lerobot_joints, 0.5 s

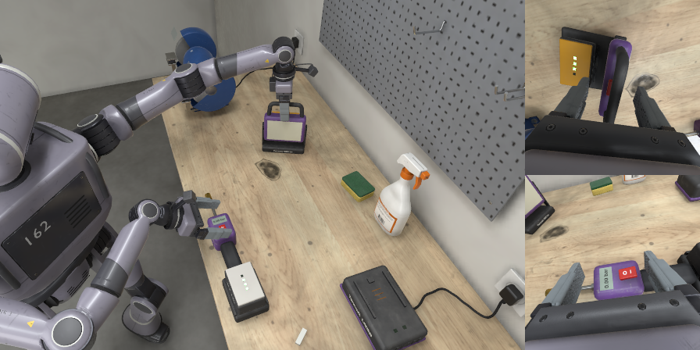R joints 72 -13 -86 89 -158 64 63, 413 250 95, 59 63 -50, 73 -68 0, 94. L joints 112 67 -96 39 -96 102 -9, 420 678 173, 7 3 -100, 35 -94 0, 70. Torso joints 375. Camera 774 -260 920, -29 62 -73, 90 43 1
{"right_j1.pos": 72.2, "right_j2.pos": -12.6, "right_j3.pos": -85.9, "right_j4.pos": 89.5, "right_j5.pos": -158.3, "right_j6.pos": 63.5, "right_j7.pos": 62.8, "right_grip.pos": 100, "left_j1.pos": 112.4, "left_j2.pos": 67.3, "left_j3.pos": -95.7, "left_j4.pos": 39.1, "left_j5.pos": -95.7, "left_j6.pos": 101.8, "left_j7.pos": -8.8, "left_grip.pos": 75, "t1.pos": 374.7}

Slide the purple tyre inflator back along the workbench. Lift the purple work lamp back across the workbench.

{"right_j1.pos": 79.6, "right_j2.pos": -9.4, "right_j3.pos": -76.6, "right_j4.pos": 103.5, "right_j5.pos": -149.3, "right_j6.pos": 77.4, "right_j7.pos": 61.7, "right_grip.pos": 100, "left_j1.pos": 124.9, "left_j2.pos": 65.3, "left_j3.pos": -92.7, "left_j4.pos": 38.3, "left_j5.pos": -103.1, "left_j6.pos": 107.4, "left_j7.pos": -9.9, "left_grip.pos": 75, "t1.pos": 374.6}
